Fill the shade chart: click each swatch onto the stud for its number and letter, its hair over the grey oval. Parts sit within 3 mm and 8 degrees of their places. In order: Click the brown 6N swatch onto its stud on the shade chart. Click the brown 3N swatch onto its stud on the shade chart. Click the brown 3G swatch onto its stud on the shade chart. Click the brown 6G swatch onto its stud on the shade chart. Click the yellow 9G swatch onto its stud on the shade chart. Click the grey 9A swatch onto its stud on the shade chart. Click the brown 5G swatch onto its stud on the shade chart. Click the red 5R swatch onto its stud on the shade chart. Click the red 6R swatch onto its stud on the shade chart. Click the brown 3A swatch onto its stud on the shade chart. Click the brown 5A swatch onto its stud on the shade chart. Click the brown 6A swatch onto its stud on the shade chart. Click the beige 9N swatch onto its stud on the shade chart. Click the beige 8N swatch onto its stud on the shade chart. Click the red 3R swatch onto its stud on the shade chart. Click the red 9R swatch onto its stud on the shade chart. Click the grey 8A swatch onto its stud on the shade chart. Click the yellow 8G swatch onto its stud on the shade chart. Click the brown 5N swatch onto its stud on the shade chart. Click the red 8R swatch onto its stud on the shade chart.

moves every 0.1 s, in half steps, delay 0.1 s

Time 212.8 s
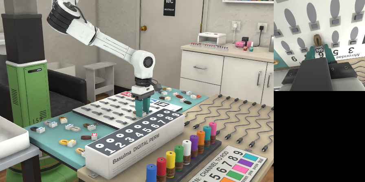C518 R509621534501600499564500577036e435521521

hold
hold
R500482500500500500514e502482496
R503464503
R514454517500502500500
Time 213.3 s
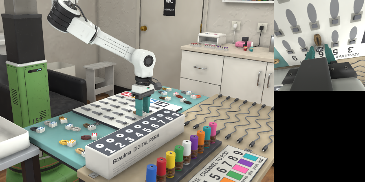C518 R509620534500600499564500577037e435520520

R532456533
R552462552502504501500
R563472566502508501500
R569482573500508500500e570506523
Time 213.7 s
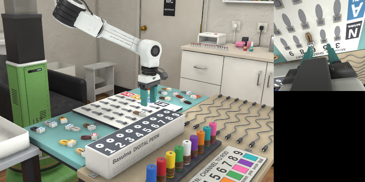C518 R517610543500600500566500575051e440515521

R571490574500508500500e579504529
R569496573500508500500
R570498571500508500500
R570498571500510500500
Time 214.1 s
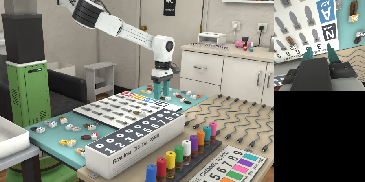C518 R532609558500600500570500571051e456517527

R572500572501510498500
R569506573501508498500e573510553
R569510573500508500500e574512562
R570518571498508499500e571520569
